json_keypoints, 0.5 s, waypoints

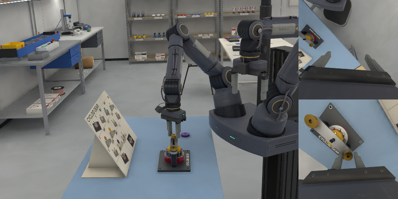R 422 -47 104, 0 0 -100, 41 -91 0, 36. L 311 350 382, 0 0 -100, -31 95 0, 110. Base. Camera 1111 1427 775, -35 -89 -29, -92 38 -5
{"right": {"points": [422.7, -47.2, 223.7, 410.6, -21.9, 103.7, 433.7, -72.6, 103.6]}, "left": {"points": [311.0, 350.0, 502.1, 291.1, 412.2, 382.2, 331.4, 288.6, 381.9]}, "base": [0.0, 0.0, 0.000]}

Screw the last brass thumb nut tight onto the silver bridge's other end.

{"right": {"points": [422.2, -47.0, 224.2, 414.6, -29.3, 104.2, 428.3, -64.4, 104.1]}, "left": {"points": [311.0, 349.9, 502.0, 291.0, 412.2, 382.3, 331.3, 288.6, 381.7]}}
